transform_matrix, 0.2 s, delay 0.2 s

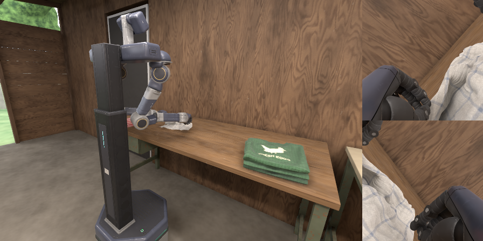R 467 -121 851, 59 14 -80, 66 49 57, 0, tips 14 50 119, 25 51 126, 3 47 125, -13 51 122, -28 53 109. L 432 68 851, 60 11 -80, -80 17 -57, 0, tips 16 -48 121, 21 -57 124, 4 -56 125, -13 -53 122, -27 -55 109. Base. Camera -634 -905 1243, 77 58 -26, 61 -79 2
right matrix: -0.469 0.657 0.590 0.467 0.860 0.492 0.136 -0.121 -0.201 0.571 -0.796 0.851; gripper: 0.000; thumb: 0.014 0.050 0.119; index: 0.025 0.051 0.126; middle: 0.003 0.047 0.125; ring: -0.013 0.051 0.122; little: -0.028 0.053 0.109
left matrix: -0.077 -0.800 0.595 0.432 -0.979 0.173 0.106 0.068 -0.187 -0.575 -0.797 0.851; gripper: 0.000; thumb: 0.016 -0.048 0.121; index: 0.021 -0.057 0.124; middle: 0.004 -0.056 0.125; ring: -0.013 -0.053 0.122; little: -0.027 -0.055 0.109
base: 0.000 0.000 0.000

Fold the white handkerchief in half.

right matrix: -0.444 0.589 0.675 0.450 0.865 0.477 0.153 -0.125 -0.232 0.652 -0.722 0.833; thumb: 0.009 0.045 0.121; index: 0.025 0.049 0.125; middle: 0.002 0.050 0.126; ring: -0.013 0.051 0.121
left matrix: -0.059 -0.733 0.677 0.417 -0.975 0.189 0.119 0.064 -0.216 -0.653 -0.726 0.832; thumb: 0.017 -0.052 0.119; index: 0.021 -0.053 0.123; middle: 0.004 -0.055 0.124; ring: -0.013 -0.054 0.122; little: -0.027 -0.056 0.109
